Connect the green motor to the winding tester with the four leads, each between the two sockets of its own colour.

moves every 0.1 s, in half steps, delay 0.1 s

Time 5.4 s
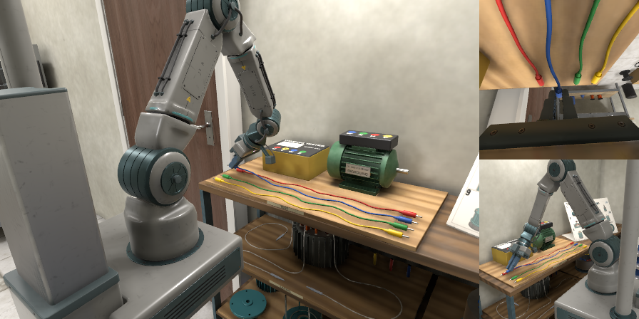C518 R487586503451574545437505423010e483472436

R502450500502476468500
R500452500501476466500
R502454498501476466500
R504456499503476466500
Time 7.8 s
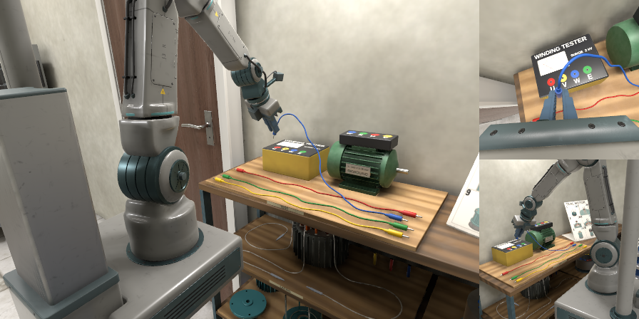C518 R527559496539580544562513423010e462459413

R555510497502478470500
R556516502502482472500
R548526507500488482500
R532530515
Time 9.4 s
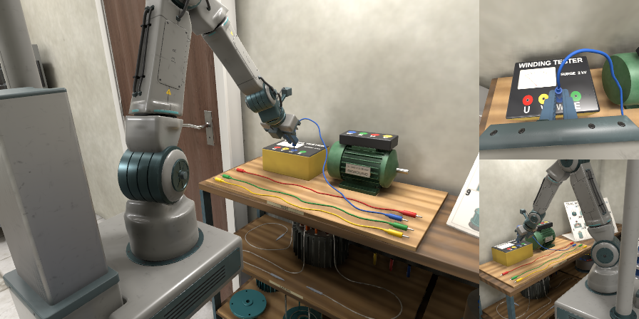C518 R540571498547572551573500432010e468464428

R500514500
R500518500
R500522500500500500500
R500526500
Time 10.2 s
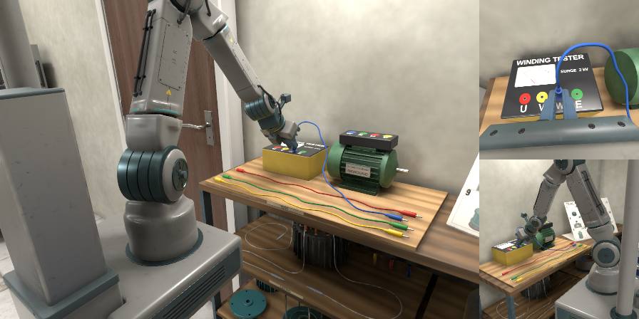C518 R540574498549569553573500432010e468466432

R500506500
R500500500
R500496500
hold
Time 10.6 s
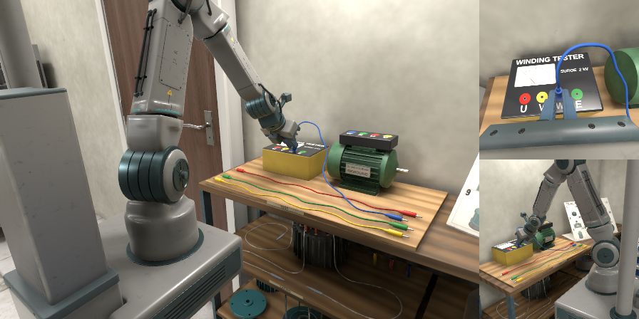C518 R540574498548571551573500432010e468465431

hold
R500498498500500500512
hold
hold
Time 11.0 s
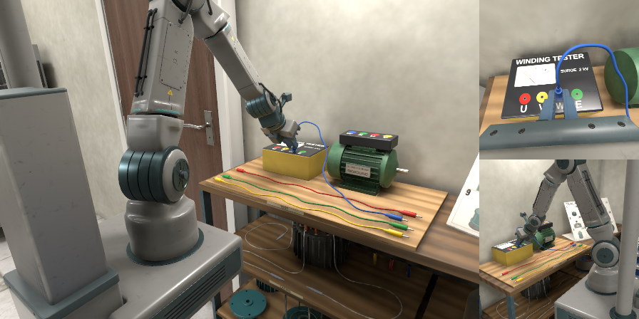C518 R540574498548571551573500432022e468465431

R500500500
hold
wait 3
R487476480500498500500
R473456460498498500500
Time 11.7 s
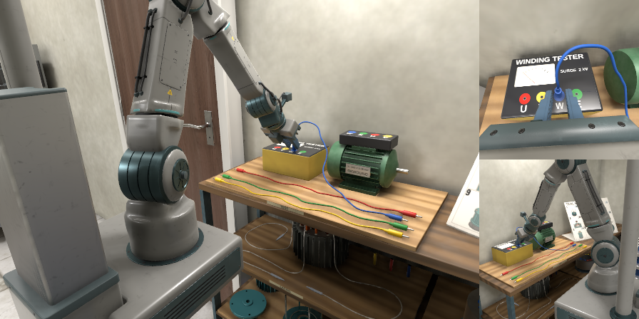C518 R540574498548572551573500432022e468465431

R477458459496496499500
R490478472494496499500
R502492484492496501500
R500492484492494501500
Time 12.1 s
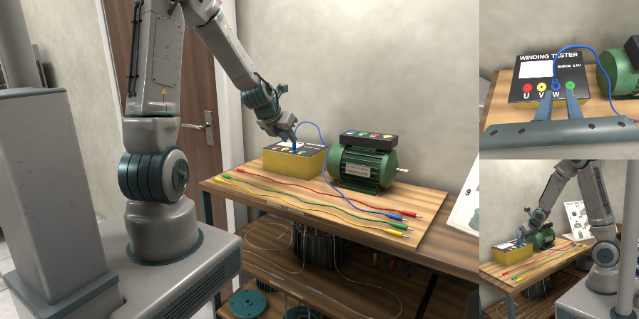C518 R536567491546573550576497435022e465461418

R501490480492496499500
R500492482492496499500
R498492484494494501500
R503490480494494501500
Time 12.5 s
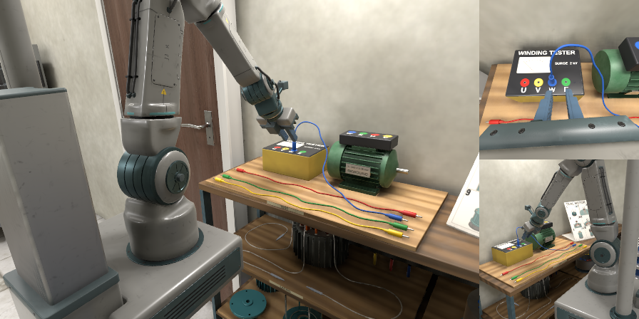C518 R536565487545576548578494437022e466460412

R505490478492494499500
R505494480490492499500
R506496483488492500500
R509496481488492500500
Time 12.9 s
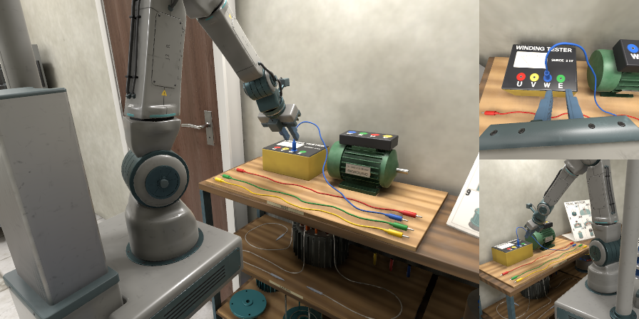C518 R537563483543579544581489442022e468459406

R507496481488492500500
R507496479486490500500
R515496466480486499500
R523496453474480498503
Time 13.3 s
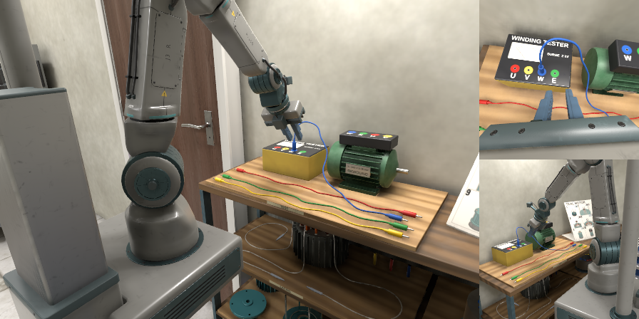C518 R539562478540583539585483450022e469459404

R527498447470478498500
R531500450468478500500
R533502450466478499500
R535504450466478497500
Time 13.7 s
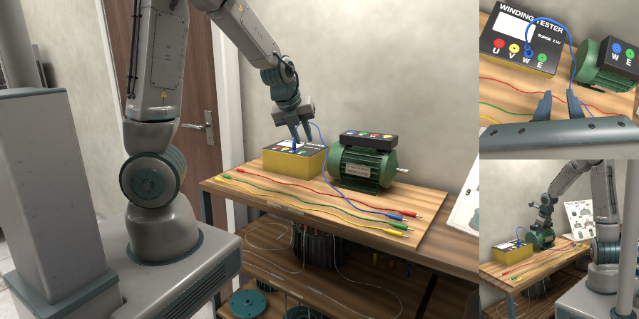C518 R545562467535590525591474469025e472459402

R533504450468478498500
R533504452468478498500
R533504450468478500500e531508494
R533502452468478498503
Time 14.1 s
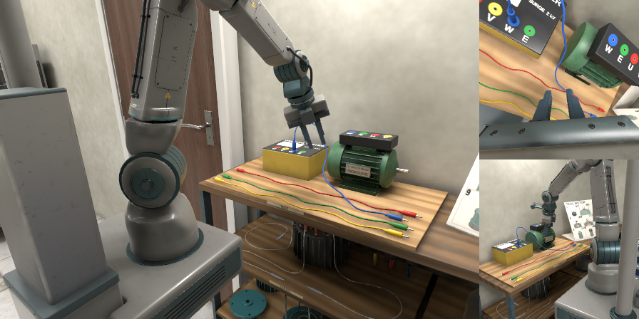C518 R551563457533594510594468491025e477461402

R533504452468478498500
R533502454468478498500
R533504452466478499500
R535504452468478498500
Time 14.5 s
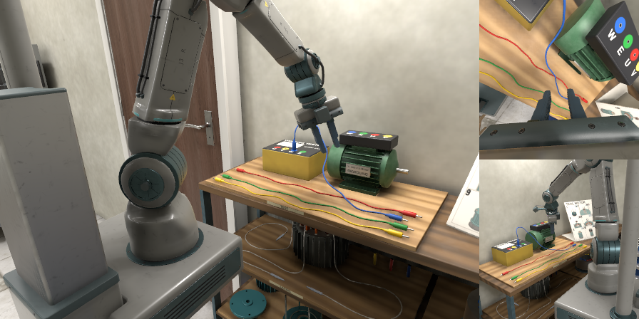C518 R558563447533594493594468513028e482462401

R533506452468478498500
R533506454468478498500
R532510456468478500500
R534514456468478500500
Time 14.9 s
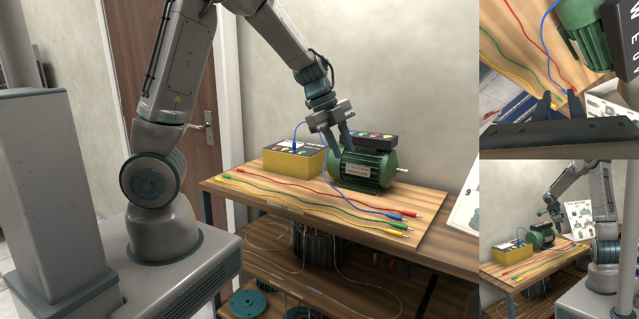C518 R565565438536591478590473535028e488464402

R532516456468478498500
R532520458468478498500
R530524460468478498500
R532530462466478497500e540520505
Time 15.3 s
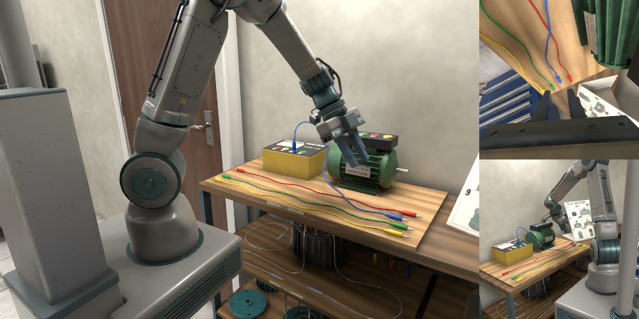C518 R571568430540585466583481552028e492466403

R527534465466478497500
R526540469468478498500
R526548473472480498500
R526554475476484499500
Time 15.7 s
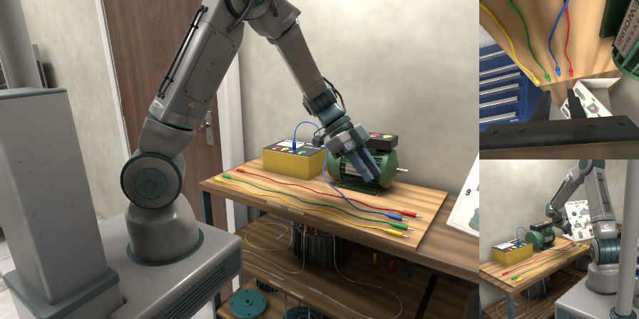C518 R577577422549574454572496569028e503472406

R521554479486490500500
R514546486494494499500
R505526493
R501508496
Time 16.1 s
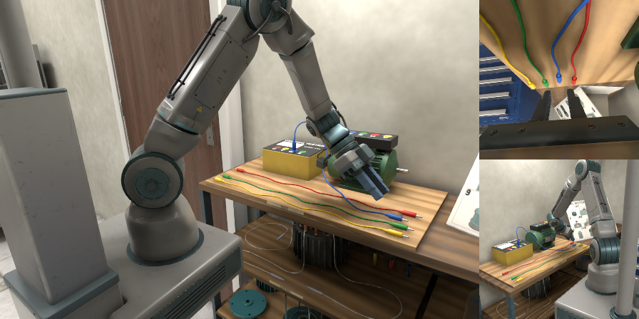C518 R580586419551571451569500573028e510477408

hold
hold
R511516493
R520532485
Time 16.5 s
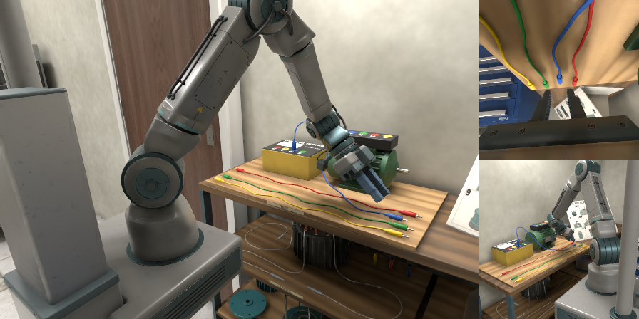C518 R581587419552571451569500573028e510478408

R525542479
R523538479
R518530484
R514522490
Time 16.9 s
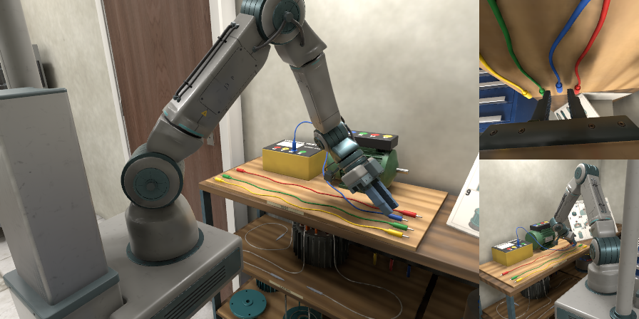C518 R585594415551571451569500572028e515482408

R507512495
hold
hold
R500500500500500500472
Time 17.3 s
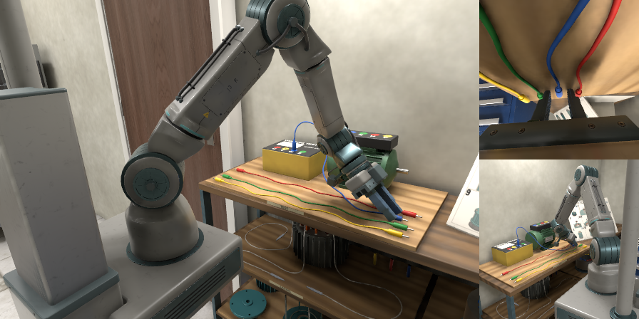C518 R586596414551571451569500573028e517484408

hold
hold
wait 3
R498466500502502500500e482482485
R498430500506506501500e461462474
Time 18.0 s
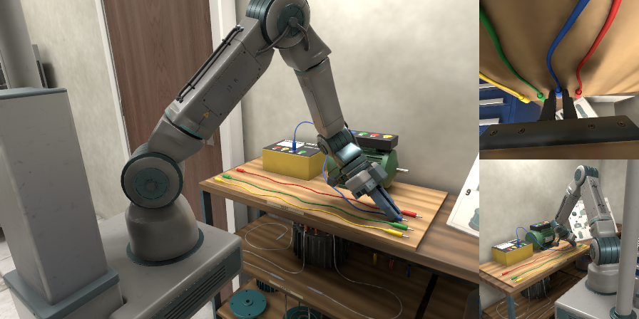C518 R586596414551571451569500572010e516483407

R498414498516512500500
R500422498526518502500
R502430498532520502500
R500436498532522502500
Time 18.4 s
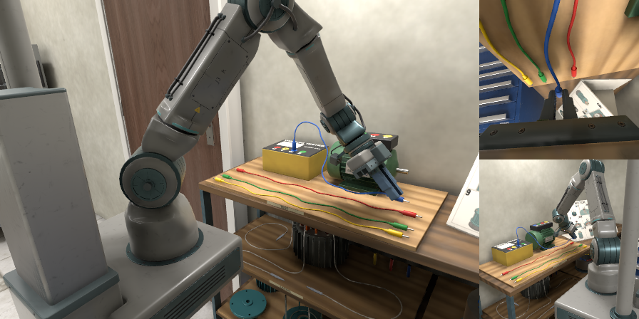C518 R586582414547576455574493567010e508475402

R498440500532522500500
R498442500532522500500
R498440498532522502500
R498440500532522502500
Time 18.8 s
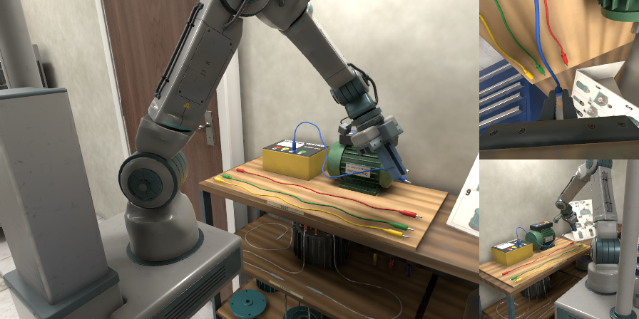C518 R586569414541585467584480551010e499469396

R499442504532522502500
R499442510532522500500
R496444518532522500500
R495446524532522502500
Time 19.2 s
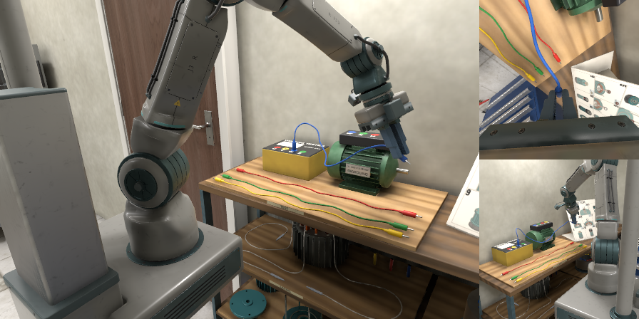C518 R586555415536592483591470529010e491465392

R493452533532522502500
R493460539532522502500
R491468549532522502500
R491476553532522502500
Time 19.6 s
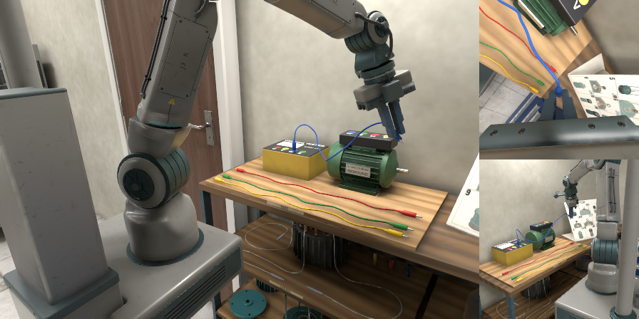C518 R584546422533594498594467506010e487464391

R492484557534522501500e493498495
R492488561534522501500e495498495
R490494559532522502500e494498497
R490496561532522502500
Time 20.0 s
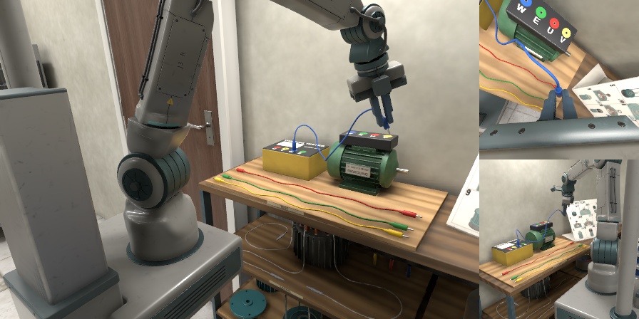C518 R583543434533593515594469484010e486463391

R489496563532522500500
R490496561532522500500
R490496561532520500500
R490496561532520502500
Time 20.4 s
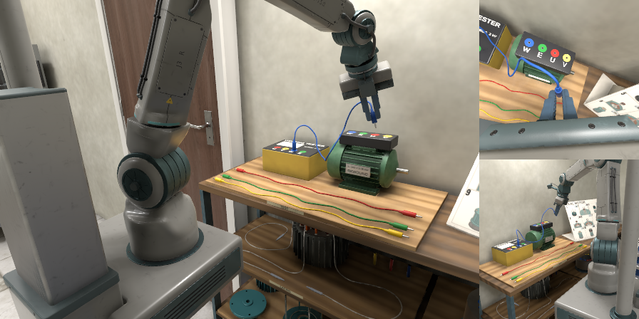C518 R581542447537588530589476463010e484463392

R492496561532522502500
R491498563532522502500
R493500564534522501500
R493502564532522500500
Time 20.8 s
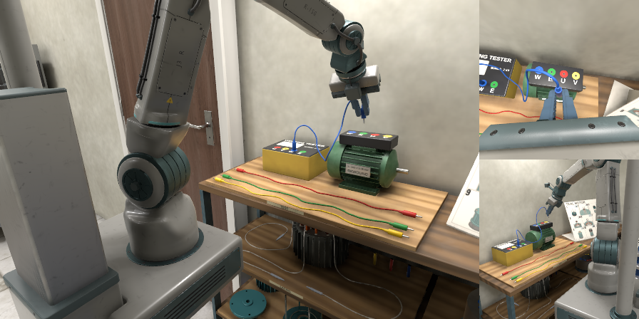C518 R579542458541581542584485447010e484463393

R497510568528520500500
R500518571524516501500
R508528558516510500500
R513532536
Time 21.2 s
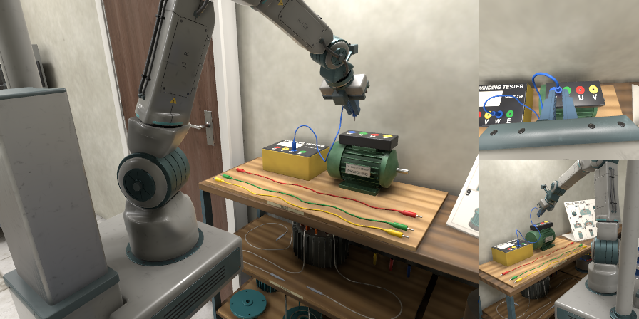C518 R578544472547572551575498434010e487464395

R510522517
hold
hold
hold
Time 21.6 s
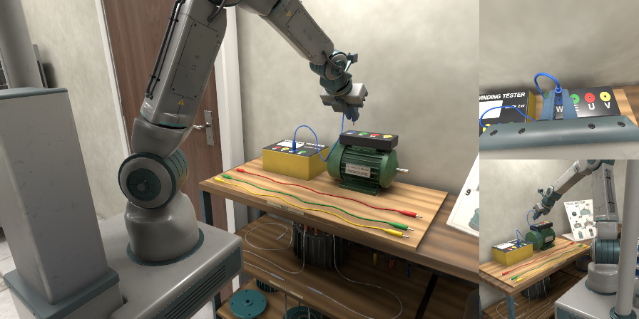C518 R580548477548570552574500433010e491466397

hold
R498510502
R496518501
R496522501
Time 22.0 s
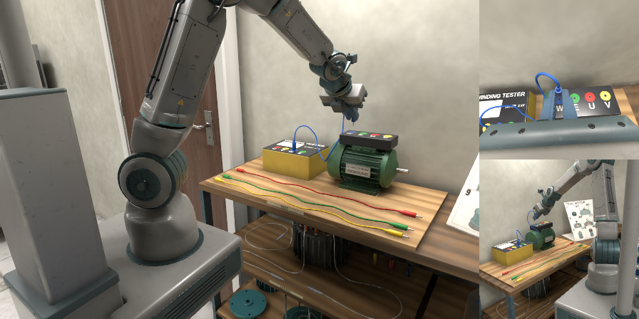C518 R580549477548570552574500433010e491466397

R498520500
R498516500
R500514500
R500514500
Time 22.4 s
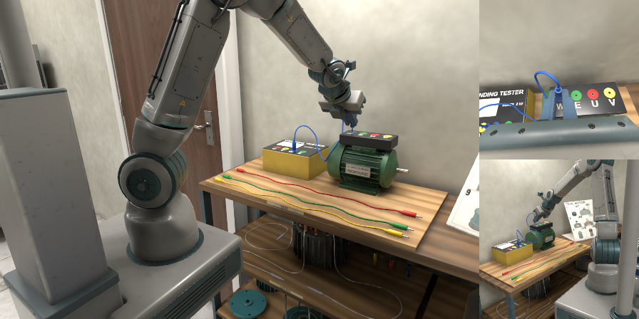C518 R580553477548570552574500433010e494467397

R500516500
R500516500
R500520500
R500524500
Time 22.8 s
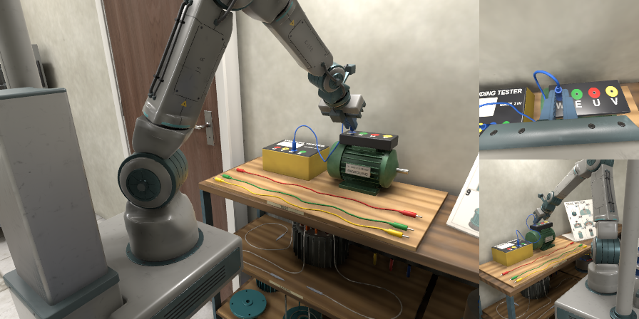C518 R580556477549570553574499433010e495467397

R500530500
R500526500
R500524500
R500516500
